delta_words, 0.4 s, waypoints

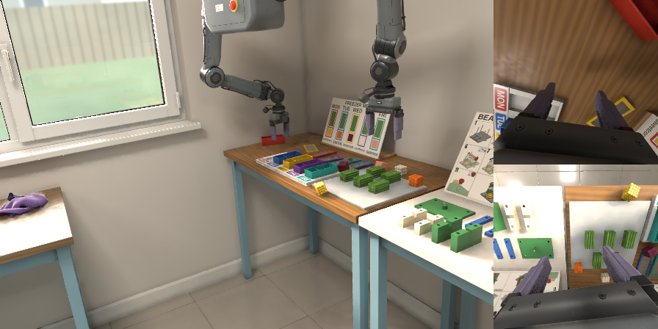R 426 358 1343, 0 100 0, -61 0 79, 94. L 125 516 2060, 0 100 0, 82 0 58, 72. Base. Camera 1400, -3 30 95, 100 9 0

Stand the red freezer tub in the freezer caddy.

R right 0 L left 17 away 98 ccw 33 B500500500
